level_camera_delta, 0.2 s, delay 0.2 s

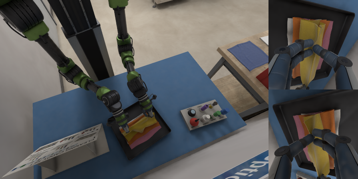R -72 814 160, 17 94 -28, -44 33 84, 0, tips 0 -7 143, 12 6 145, -12 7 145. L 67 814 247, 17 95 -28, 56 -32 -76, 0, tips 0 7 143, 12 -8 145, -12 -7 145. Base. Camera 1738, -2 88 47, 100 3 0

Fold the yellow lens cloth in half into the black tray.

R498482501500499499501t500503499i500497499m500497499 L499482502t500498499i500502499m500503499 B500500500
